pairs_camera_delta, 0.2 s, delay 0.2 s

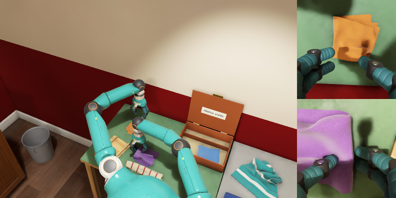R -57 309 1627, -1 75 66, -88 -32 35, 26, tips 0 -22 146, 12 21 147, -12 21 147. L -55 97 1681, 0 74 67, -90 -29 32, 34, tips 0 26 145, 12 -25 146, -12 -25 146. Base. Camera 1336, 0 -75 -66

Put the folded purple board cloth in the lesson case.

R: position x=+0 y=+2 z=+2 grip=+1 thumb thumb_x=+0 thumb_y=+0 thumb_z=+0 index index_x=+0 index_y=+0 index_z=+0 middle middle_x=+0 middle_y=+0 middle_z=+0 | L: position x=+0 y=+0 z=+0 grip=+1 thumb thumb_x=+0 thumb_y=+0 thumb_z=+0 index index_x=+0 index_y=-1 index_z=+0 middle middle_x=+0 middle_y=+0 middle_z=+1 | base forward=+0 left=+0 turn_left=+0.0
